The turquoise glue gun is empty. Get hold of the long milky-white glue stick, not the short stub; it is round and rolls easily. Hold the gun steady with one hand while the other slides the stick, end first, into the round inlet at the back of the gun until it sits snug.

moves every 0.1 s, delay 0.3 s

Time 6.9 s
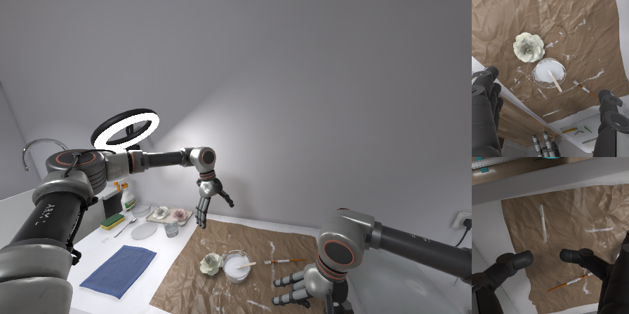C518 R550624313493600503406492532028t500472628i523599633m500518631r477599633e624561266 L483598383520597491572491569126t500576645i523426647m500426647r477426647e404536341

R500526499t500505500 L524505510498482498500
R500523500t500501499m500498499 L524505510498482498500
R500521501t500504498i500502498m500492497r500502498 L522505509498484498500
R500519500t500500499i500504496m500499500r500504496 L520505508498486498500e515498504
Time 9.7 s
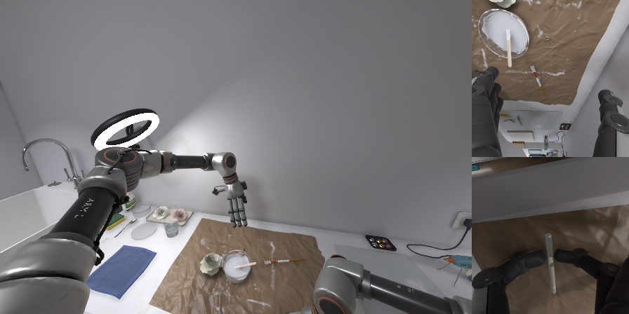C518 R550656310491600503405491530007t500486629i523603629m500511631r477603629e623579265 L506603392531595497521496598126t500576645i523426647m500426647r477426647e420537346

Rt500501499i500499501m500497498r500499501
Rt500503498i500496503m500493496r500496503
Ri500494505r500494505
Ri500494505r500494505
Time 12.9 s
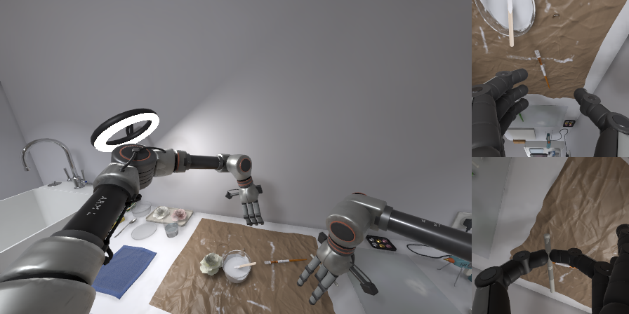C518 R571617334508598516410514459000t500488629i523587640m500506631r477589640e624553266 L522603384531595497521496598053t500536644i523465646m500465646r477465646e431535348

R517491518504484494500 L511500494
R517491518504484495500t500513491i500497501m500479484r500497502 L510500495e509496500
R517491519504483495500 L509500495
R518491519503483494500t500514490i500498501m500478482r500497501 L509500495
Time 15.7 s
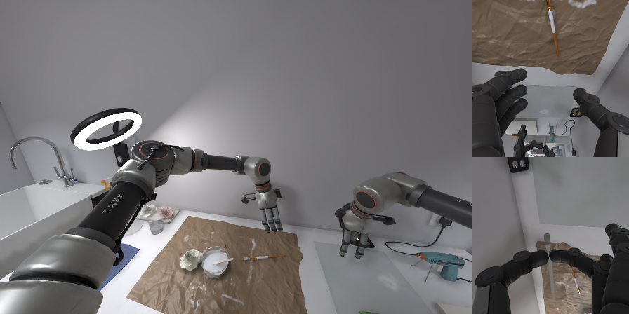C518 R597604363511590542481544412000t500489629i523577645m500507631r477578645e626550263 L537603376531595497521496598062t500540645i523461646m500461646r477461646e443533348

B517437501
B517435501
B518433501
B518432501
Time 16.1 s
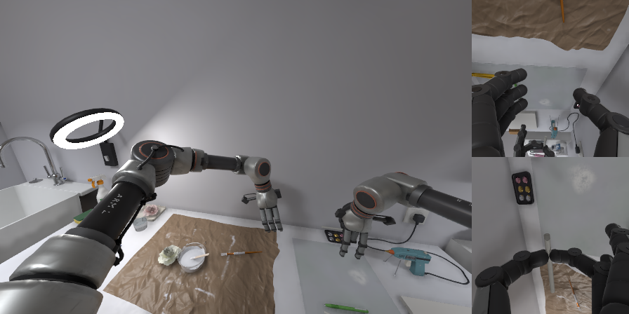C518 R597604363511590542481543412000t500489629i523577645m500507631r477578645e626550263 L537603376531595497521497598062t500540645i523461646m500461646r477461646e442533348

B519432501
B519432501
B517432501
B517433500
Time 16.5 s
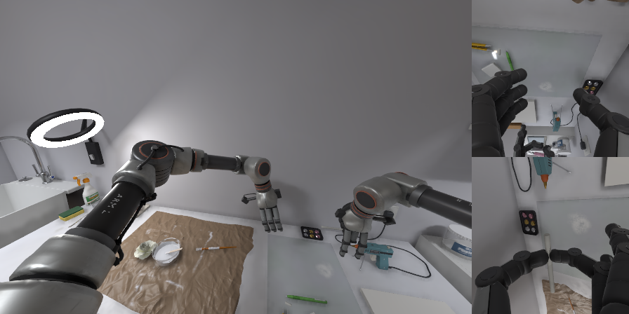C518 R597604363511590542481544412000t500489629i523577645m500507631r477578645e626550264 L537603376531595497521496598062t500540645i523461646m500461646r477461646e442533348

B518435500
B517438501
L500501502499500500500 B515442501
B514445501
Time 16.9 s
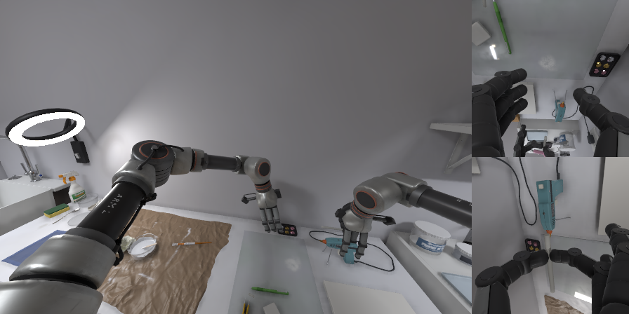C518 R597604364510590542481544412000t500489629i523577645m500507631r477578645e626550264 L537603376531595497521496598062t500540645i523461646m500461646r477461646e442533349

L498499499 B513449501
B512453501
B511458500
B510464500
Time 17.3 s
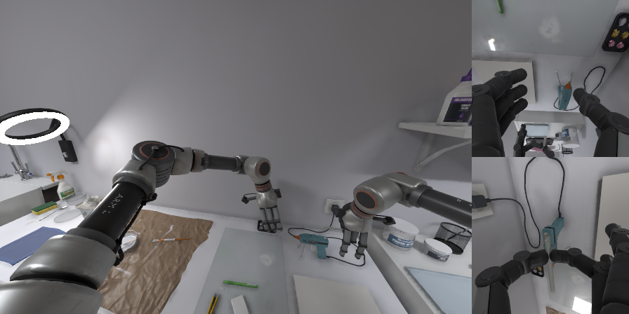C518 R597604363510590542481544412000t500489629i523577645m500507631r477578645e626550263 L536603376531595496521497598062t500540645i523461646m500461646r477461646e442533348

B508470500
B506475501
B505481501
B503488500
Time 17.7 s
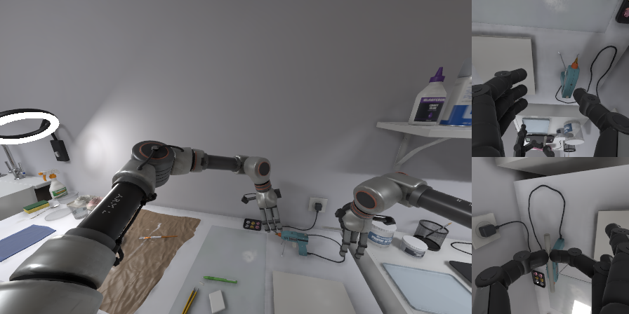C518 R597604363510590542481543412000t500489629i523577645m500507631r477578645e625550263 L536603376531595496521497598062t500540645i523461646m500461646r477461646e442533348

B501495500
hold
hold
hold
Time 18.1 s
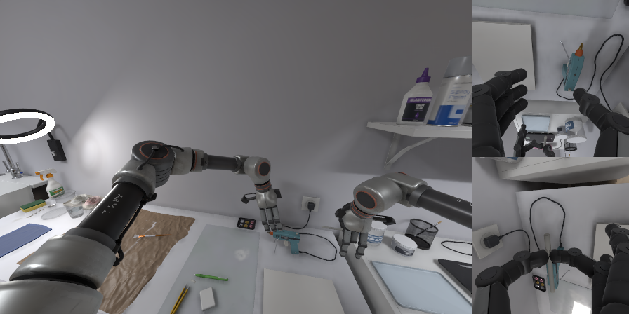C518 R597604363510590542481544412000t500489629i523577645m500507631r477578645e625550263 L536603376531595496521497598062t500540645i523461646m500461646r477461646e441533348

hold
R507513508 L507503509
R511526518499501501500 L511507520
R514536524498501501500 L514511526
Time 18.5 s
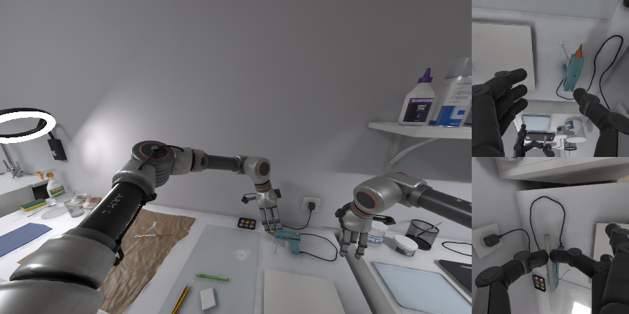C518 R597604363511590542481544412000t500489629i523577645m500507631r477578645e626550263 L536603376531595496521497598062t500540645i523461646m500461646r477461646e442533348

R516539526 L516514527
R511539522499501500500 L516517521501501500500
R504537516 L514519514
R497532509 L509519506
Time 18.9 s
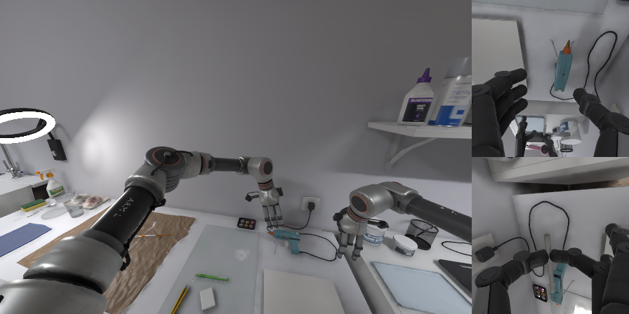C518 R603618373510591540480541411000t500489629i523577645m500507631r477578645e620559269 L542608386531595496521498598062t500540645i523461646m500461646r477461646e452540349

R493525504501500500500 L506517501
R495513501 L503509500
R498504500
hold
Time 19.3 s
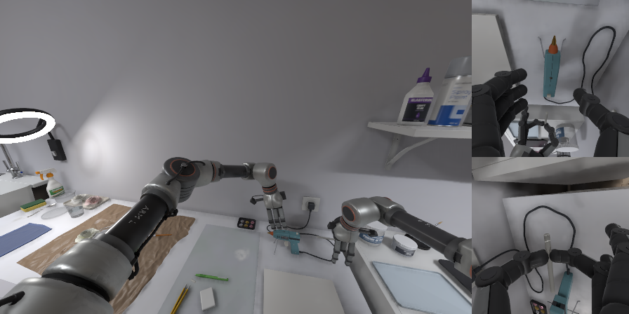C518 R603632377510591539479540411000t500489629i523577645m500507631r477578645e614567274 L547616390531595496522497598062t500540645i523461646m500461646r477461646e459547350

hold
hold
hold
R497500501 L504513499t500495500i500505500m500505500r500505500
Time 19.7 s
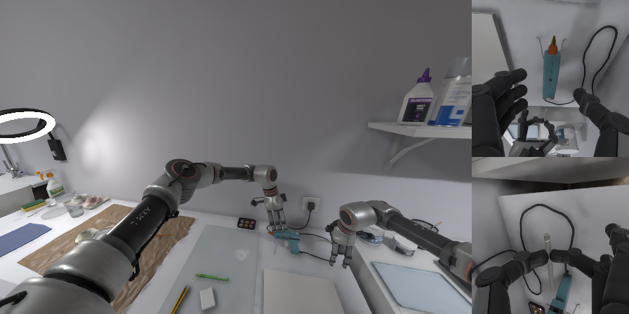C518 R602633378510591540479541411000t500489629i523577645m500507631r477578645e614568274 L547616390531595496522497598062t500540645i523461646m500461646r477461646e459547350

R493501502 L507526499
R490502503 L509530500t500495500i500505500m500505500r500505500
R490503503 L509528500t500495500i500505500m500505500r500505500
R490502502 L507523499t500495500i500505500m500505500r500505500
R489502502 L505516499t500495500i500505500m500505500r500505500
